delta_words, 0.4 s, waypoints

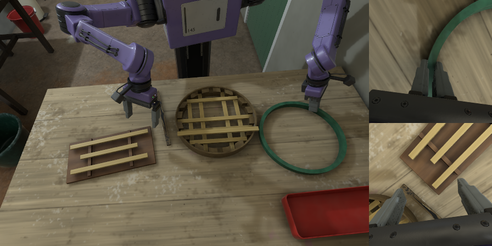R -181 580 379, -14 94 -30, -92 -1 40, 94. L 467 678 471, 28 94 -20, -59 1 -80, 13. Camera 702, -5 85 52, 100 6 0

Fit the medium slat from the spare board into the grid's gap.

R left 51 up 20 near 90 tipnear 1 cw 40 tipleft 2 open 1 L down 1 tipaway 0 close 13
